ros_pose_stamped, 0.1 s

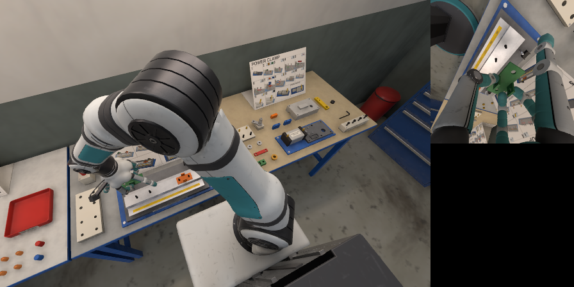R 411 337 237, 14 -13 -98, 94 -28 18, 30, tips 0 -23 146, 95 -31 143, 16 22 146, -11 15 143, -89 -29 145. Base. Head -23 55. Camera 7 161 918, 52 -23 -82, -40 -92 0
pose: {position: {x: 0.4109, y: 0.3373, z: 0.2365}, orientation: {x: 0.801, y: 0.591, z: 0.020, w: 0.095}}
gripper: {position: 0.0298}
thumb: {thumb_x: 0.0000, thumb_y: -0.0233, thumb_z: 0.1464}
index: {index_x: 0.0949, index_y: -0.0307, index_z: 0.1433}
middle: {middle_x: 0.0158, middle_y: 0.0218, middle_z: 0.1464}
ring: {ring_x: -0.0107, ring_y: 0.0150, ring_z: 0.1433}
little: {little_x: -0.0890, little_y: -0.0293, little_z: 0.1455}
base: {forward: 0.0000, left: 0.0000, turn_left: 0.000}
head: {pan: -0.409, tilt: 0.968}

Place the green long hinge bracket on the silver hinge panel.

pose: {position: {x: 0.4110, y: 0.3366, z: 0.2315}, orientation: {x: 0.801, y: 0.591, z: 0.019, w: 0.096}}
gripper: {position: 0.0151}
thumb: {thumb_x: 0.0000, thumb_y: -0.0168, thumb_z: 0.1427}
index: {index_x: 0.0994, index_y: -0.0322, index_z: 0.1394}
middle: {middle_x: 0.0121, middle_y: 0.0127, middle_z: 0.1425}
ring: {ring_x: -0.0114, ring_y: 0.0157, ring_z: 0.1432}
little: {little_x: -0.0889, little_y: -0.0293, little_z: 0.1455}
base: {forward: 0.0001, left: 0.0001, turn_left: 0.000}
